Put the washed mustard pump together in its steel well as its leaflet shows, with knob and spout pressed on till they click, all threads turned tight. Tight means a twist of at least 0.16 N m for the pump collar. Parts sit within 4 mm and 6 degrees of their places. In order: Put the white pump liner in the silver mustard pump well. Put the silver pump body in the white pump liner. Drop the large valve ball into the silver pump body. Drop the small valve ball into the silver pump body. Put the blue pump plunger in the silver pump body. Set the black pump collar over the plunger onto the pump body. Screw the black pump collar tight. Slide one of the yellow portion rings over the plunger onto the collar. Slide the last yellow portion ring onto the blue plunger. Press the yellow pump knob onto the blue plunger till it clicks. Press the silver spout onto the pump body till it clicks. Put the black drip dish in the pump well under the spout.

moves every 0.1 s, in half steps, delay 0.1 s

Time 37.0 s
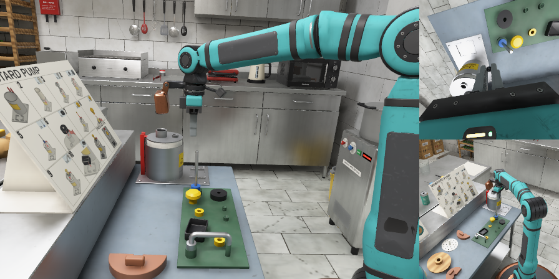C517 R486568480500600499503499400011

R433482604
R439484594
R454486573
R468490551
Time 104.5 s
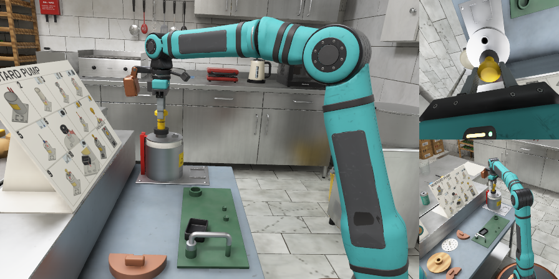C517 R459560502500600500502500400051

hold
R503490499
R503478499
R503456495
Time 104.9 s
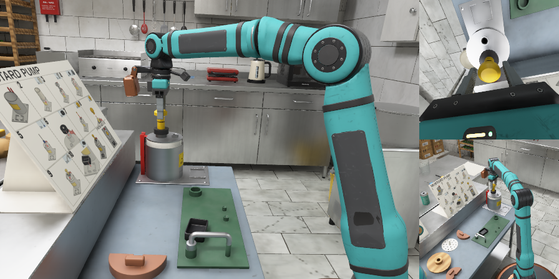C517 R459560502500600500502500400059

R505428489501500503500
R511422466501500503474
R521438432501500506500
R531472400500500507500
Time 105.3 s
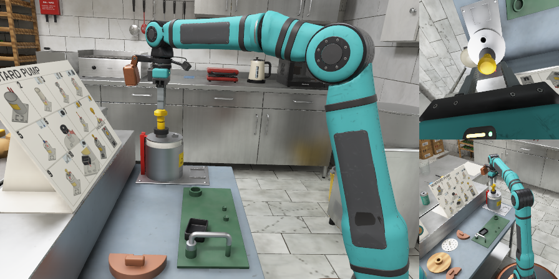C517 R460550499499600500502500400039

R536506382500500507500
R537528376500502507500
R538542374498502506500
R538544374498502506500
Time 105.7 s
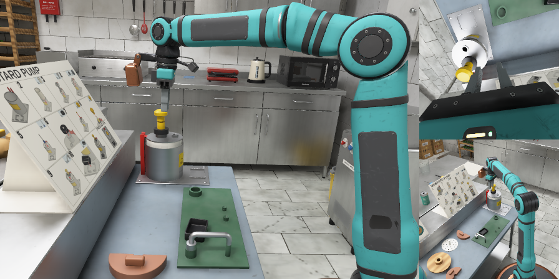C517 R465551481496600500502501400033

R538544374500500507500
R538544374500500507500
R539546372500500507500
R539546372498502506500
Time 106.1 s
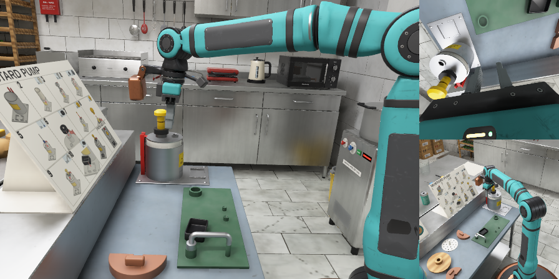C517 R471559460492600501501501400033

R538544374498502506500
R538544374499502509500
R538544374
R538544374500500507500
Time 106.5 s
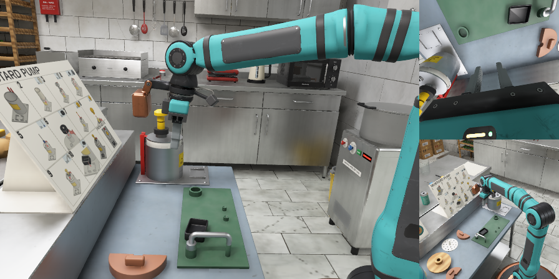C517 R477566440488599500500501400033

R538544374498500506500
R538546374497500508500
R538544374499500509500
R538544374
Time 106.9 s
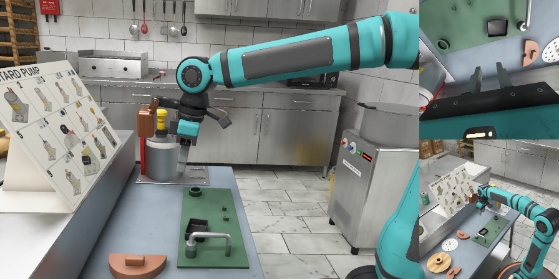C517 R483574419485599500500500400033

R538544374500502507500
R537546380498502506500
R532550391498502506500
R526550418
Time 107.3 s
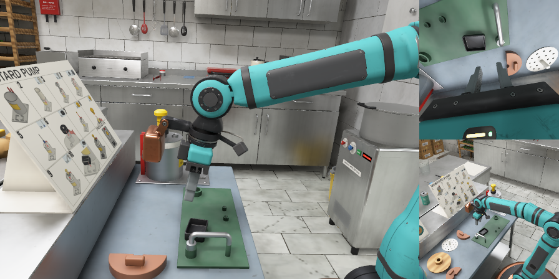C517 R489582399481598501499501400033

R515544452498500503500
R507534478
hold
hold
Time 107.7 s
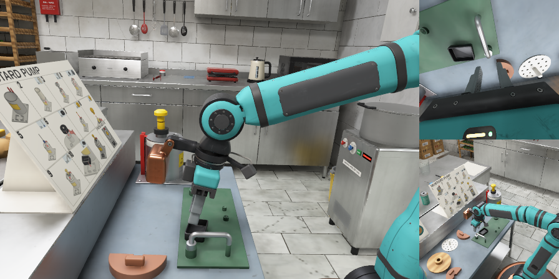C517 R491589391479598501499500400033

hold
R502498501
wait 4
R501498503
hold
hold
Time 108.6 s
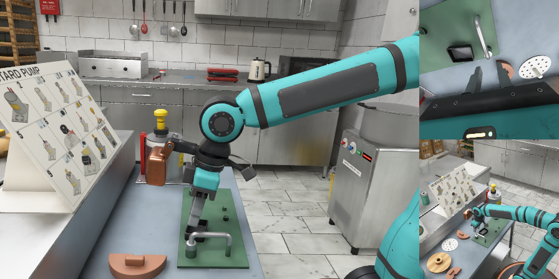C517 R491590391479598500499500400033

hold
hold
R501506498500498500500
R501518498
R502536501500496500500
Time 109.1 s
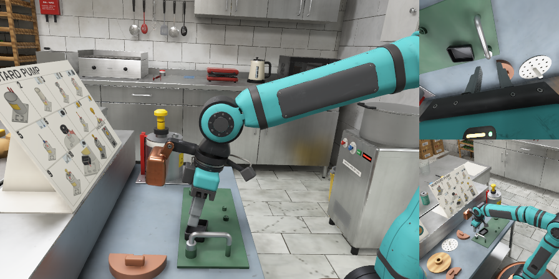C517 R491590391479598500500500400033

R502550501500496500500
R502554501
R503552499
R503542499
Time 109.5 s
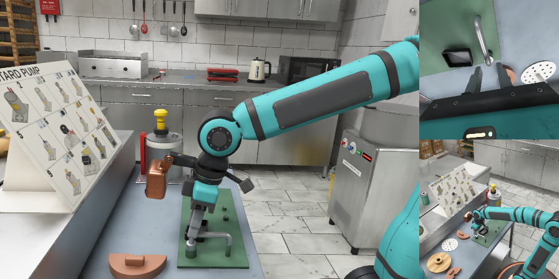C517 R491598391479598500501500400033

R503530499
R502516501
hold
hold
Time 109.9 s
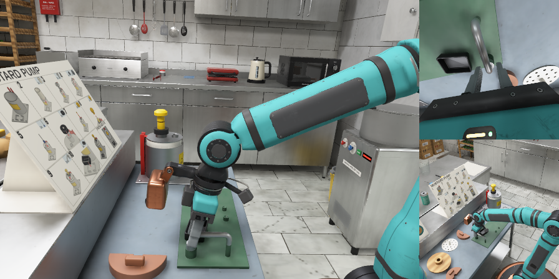C517 R491603391479598500502500400033

hold
hold
R501498498500498500468
hold
hold
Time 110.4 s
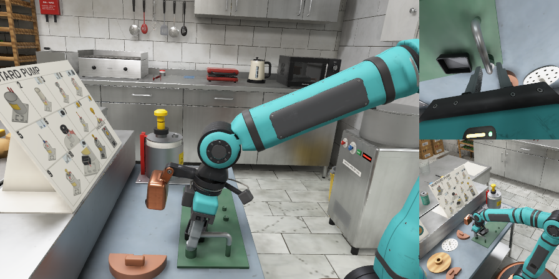C517 R491604391479598500502500400022

hold
R502492501
R502480501
R502456501
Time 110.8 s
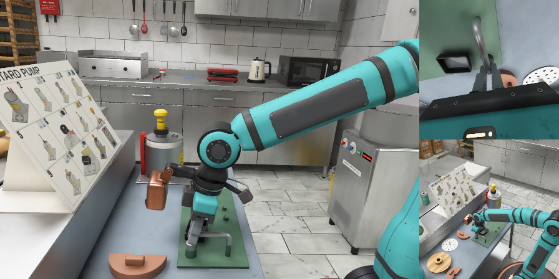C517 R491603391479598499502500400012

R503428499
R502400501
R502380501
R502368508
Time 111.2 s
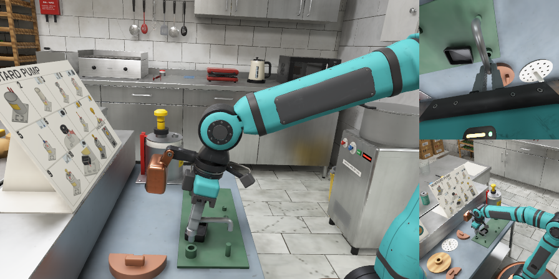C517 R491592391479598499502500400012

R499364519
R496370538
R491378561
R488398583
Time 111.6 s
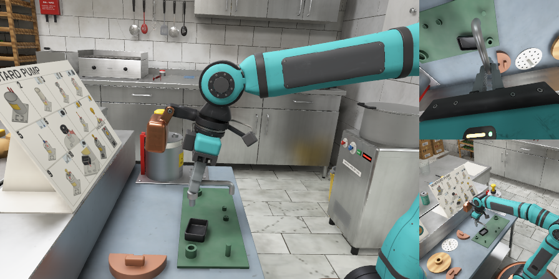C517 R491570395479598499502500400012

R483420604
R482444620
R480466631
R479482635
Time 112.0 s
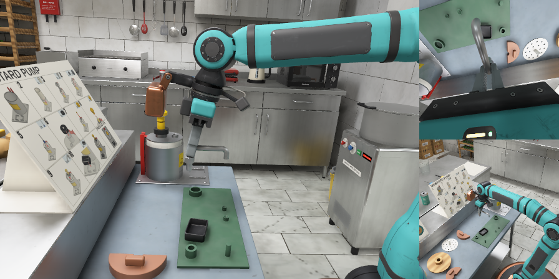C517 R488558412479598499502499400012

R480492638
R480500638
R478500637
R478502637
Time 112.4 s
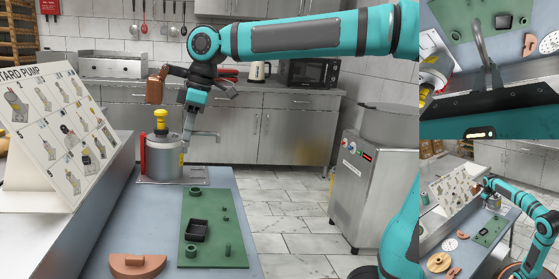C517 R484556434479598499502499400012

R477502639
R479502640
R480502638
R479500635
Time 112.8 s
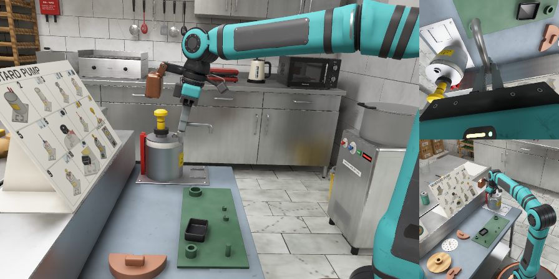C517 R480557456479598499502499400012

R479500635
R479500635
R479500635
R480500631
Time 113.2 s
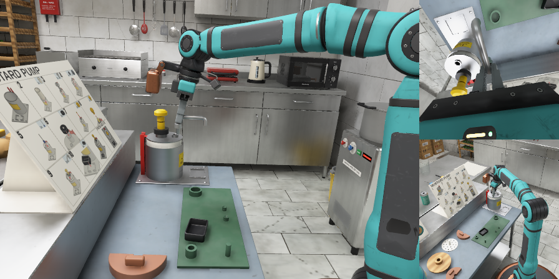C517 R476557478479598499502499400012

R482500625
R486498604
R489498577
R495498547
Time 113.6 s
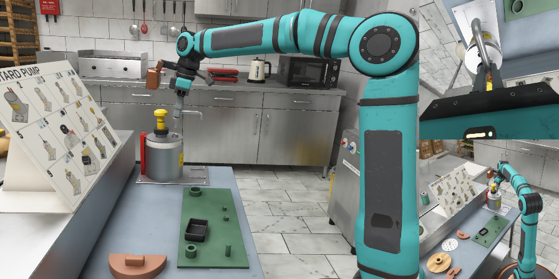C517 R472558498480598499502499400012

hold
hold
hold
R503496499
hold
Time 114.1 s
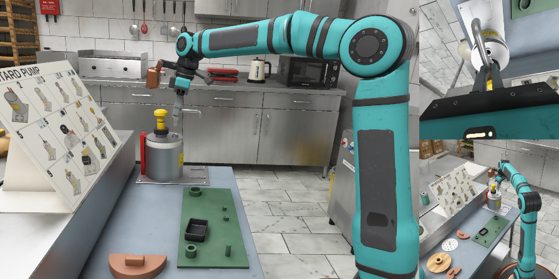C517 R472558502479598499502500400012

hold
hold
hold
R504494498
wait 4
R501510498
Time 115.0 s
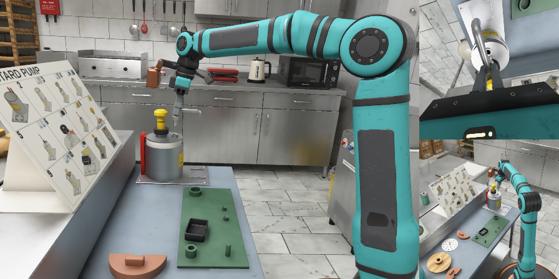C517 R472557502479598499502500400012

R501522498
R503540499
R503548499
R504544498
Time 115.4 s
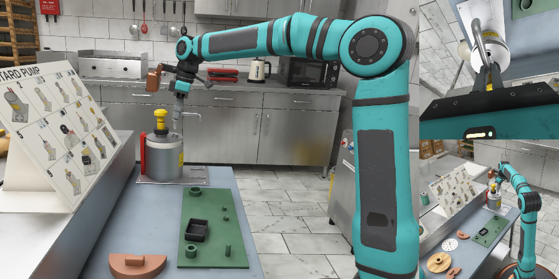C517 R472562502479598499502500400012

R504532498
R504518498
hold
hold
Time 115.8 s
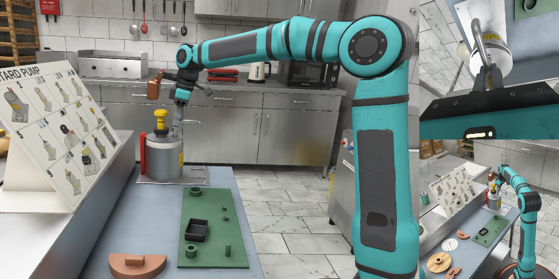C517 R472567502479598499502500400012

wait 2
R501504498
R501510498
R501516498
R502520497
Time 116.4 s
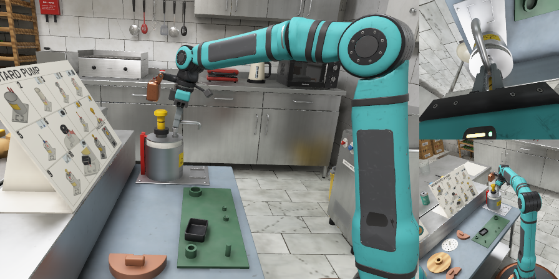C517 R472568502479598500502500400012

R502520497
R502518497
R501520498
R501524498
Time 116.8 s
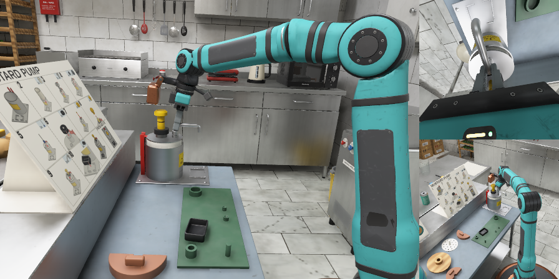C517 R472571502479598500502501400012

hold
hold
R501524498
hold
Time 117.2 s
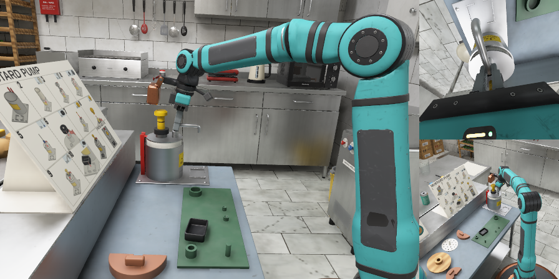C517 R472571502479598500502501400012

hold
R501516498
R501508498
R501500498
R502494497
R502492497
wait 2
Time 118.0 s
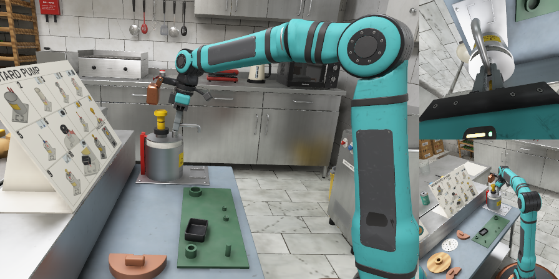C517 R472571502480598500502500400012

R504492498499498502515
hold
R503496499
R502490501500500500500
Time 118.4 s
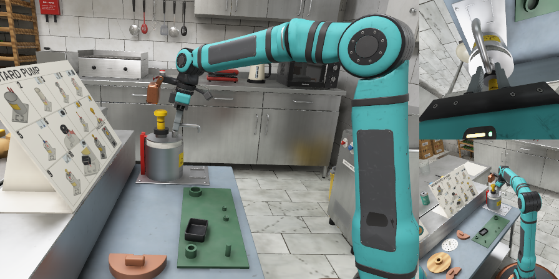C517 R472570502479598499503500400027

R503476499
R503450495501496503500
R503422488499490504540
R507412468499480512500
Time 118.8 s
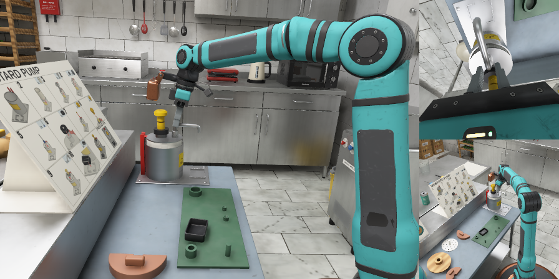C517 R472566502479598499504500400027

R514422440499468516500
R520452412496460521500
R525484394494456523500
R527506388493456522500
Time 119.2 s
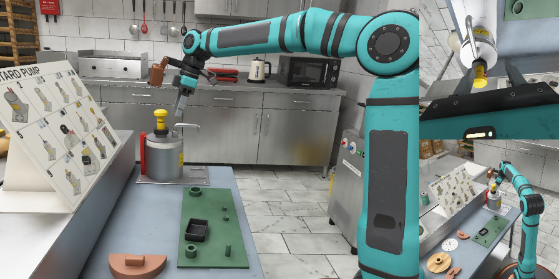C517 R474555492471595494521500402067

R529518385492454523500
R527520384490454522500
R528522382488454521500
R528522382487454520500
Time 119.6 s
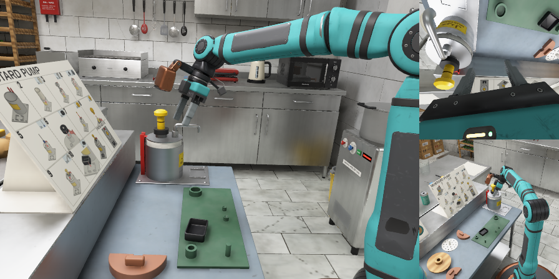C517 R478558473462591481546500411067

R531522381487454520500
R531524381485454519500
R533522382483454518500
R534522381482454517500
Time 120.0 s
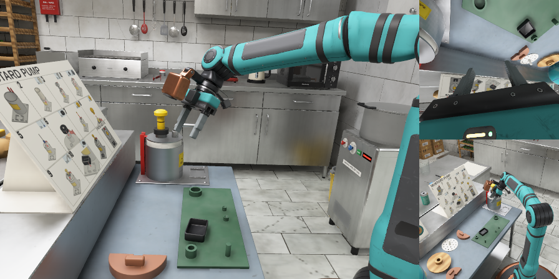C517 R483562454460584464567501426067

R534522381480454516500
R534526381478454514500
R534532384479454513500
R536540389478454512500
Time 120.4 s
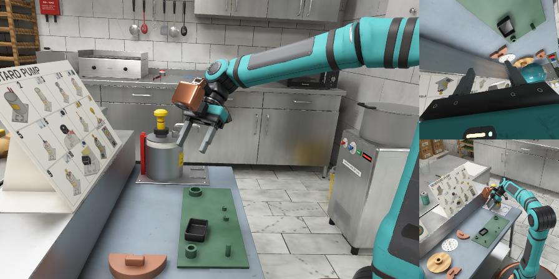C517 R488566435464576446584500445067

R534550395477454509500
R530566412476454508500
R524584435477454506500
R518600459479460506500
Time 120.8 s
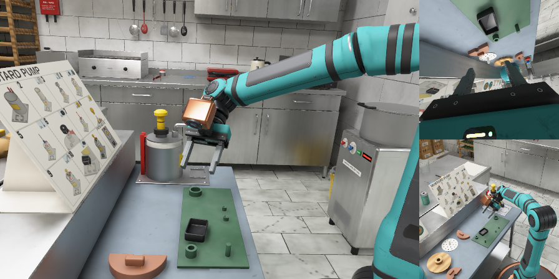C517 R493575419476567430595500468067

R512610479483472503500
R507600490490484501500
R505578496496492499500
R504548498
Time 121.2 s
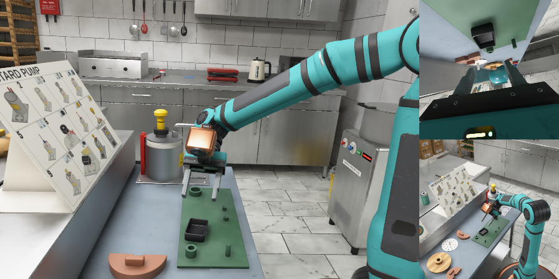C517 R494592415486560421599500483067

hold
R503508499
hold
hold
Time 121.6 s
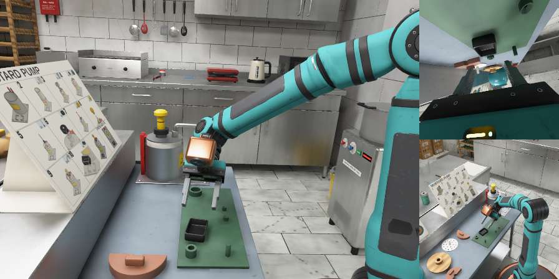C517 R494597415487560421599500484067

hold
R501506498
R501514498
R501532498
R503544499
